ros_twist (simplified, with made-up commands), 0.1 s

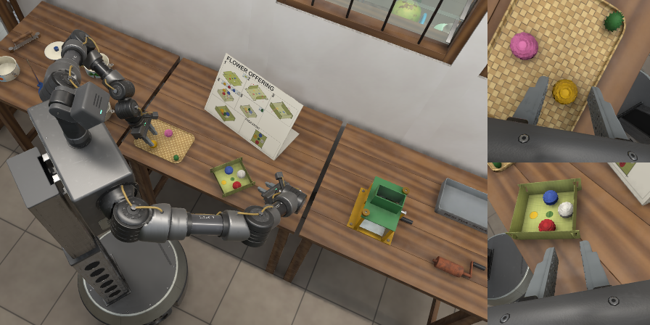R 604 -210 117, -6 74 -67, 100 8 0, 28. L 335 257 65, 29 -26 -92, -67 -75 0, 49. Base. Camera 24 -808 1768, 30 39 -87, 84 -53 5

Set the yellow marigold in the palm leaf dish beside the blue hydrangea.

right_twist: {linear: {x: 0.000, y: 0.000, z: 0.000}, angular: {x: 0.00, y: 0.00, z: 0.00}}
right_gripper: {position: 0.028}
left_twist: {linear: {x: 0.002, y: 0.004, z: -0.095}, angular: {x: 0.00, y: 0.00, z: 0.00}}
left_gripper: {position: 0.046}
cmd_vel: {linear: {x: 0.000, y: 0.000}, angular: {z: 0.00}}
